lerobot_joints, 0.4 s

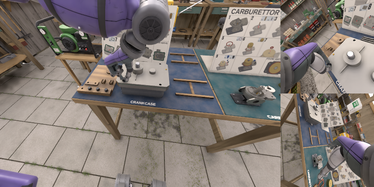R joints 80 137 -31 129 -47 46 137, 348 -386 242, 27 -32 -91, 76 65 0, 96, tips 15 -12 123, 21 106 124, 4 106 125, -13 107 122. L joints 152 23 -111 114 98 -105 156, 455 112 107, 0 -2 -100, -28 -96 2, 2, tips 15 -33 124, 16 -56 125, 6 -45 63, -10 -43 55. Torso joints 341. Base. Camera 186 10 352, 63 8 -77, 13 -99 0
{"right_j1.pos": 80.3, "right_j2.pos": 137.3, "right_j3.pos": -31.4, "right_j4.pos": 128.9, "right_j5.pos": -47.3, "right_j6.pos": 46.4, "right_j7.pos": 137.4, "right_grip.pos": 100, "right_thumb_x.pos": 15.0, "right_thumb_y.pos": -12.1, "right_thumb_z.pos": 123.1, "right_index_x.pos": 21.1, "right_index_y.pos": 105.7, "right_index_z.pos": 124.2, "right_middle_x.pos": 4.0, "right_middle_y.pos": 106.3, "right_middle_z.pos": 125.3, "right_ring_x.pos": -12.5, "right_ring_y.pos": 106.7, "right_ring_z.pos": 121.6, "left_j1.pos": 152.4, "left_j2.pos": 23.0, "left_j3.pos": -111.4, "left_j4.pos": 113.5, "left_j5.pos": 97.9, "left_j6.pos": -105.1, "left_j7.pos": 155.8, "left_grip.pos": 2, "left_thumb_x.pos": 15.4, "left_thumb_y.pos": -33.4, "left_thumb_z.pos": 124.0, "left_index_x.pos": 16.4, "left_index_y.pos": -56.4, "left_index_z.pos": 124.8, "left_middle_x.pos": 6.3, "left_middle_y.pos": -45.0, "left_middle_z.pos": 63.1, "left_ring_x.pos": -10.0, "left_ring_y.pos": -43.0, "left_ring_z.pos": 55.4, "t1.pos": 340.8, "forward.pos": 0.0, "left.pos": 0.0, "turn_left.pos": 0.0}

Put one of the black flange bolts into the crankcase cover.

{"right_j1.pos": 80.3, "right_j2.pos": 137.4, "right_j3.pos": -31.3, "right_j4.pos": 129.0, "right_j5.pos": -47.3, "right_j6.pos": 46.4, "right_j7.pos": 137.4, "right_grip.pos": 100, "right_thumb_x.pos": 14.9, "right_thumb_y.pos": -12.0, "right_thumb_z.pos": 123.1, "right_index_x.pos": 21.1, "right_index_y.pos": 105.6, "right_index_z.pos": 124.2, "right_middle_x.pos": 3.9, "right_middle_y.pos": 106.3, "right_middle_z.pos": 125.3, "right_ring_x.pos": -12.6, "right_ring_y.pos": 106.7, "right_ring_z.pos": 121.6, "left_j1.pos": 152.7, "left_j2.pos": 24.2, "left_j3.pos": -111.0, "left_j4.pos": 115.8, "left_j5.pos": 95.2, "left_j6.pos": -104.1, "left_j7.pos": 151.8, "left_grip.pos": 0, "left_thumb_x.pos": 16.3, "left_thumb_y.pos": -44.4, "left_thumb_z.pos": 120.9, "left_index_x.pos": 18.1, "left_index_y.pos": -46.1, "left_index_z.pos": 120.9, "left_middle_x.pos": 6.3, "left_middle_y.pos": -45.1, "left_middle_z.pos": 63.1, "left_ring_x.pos": -9.9, "left_ring_y.pos": -42.2, "left_ring_z.pos": 56.0, "t1.pos": 340.8, "forward.pos": 0.1, "left.pos": -0.2, "turn_left.pos": 0.0}
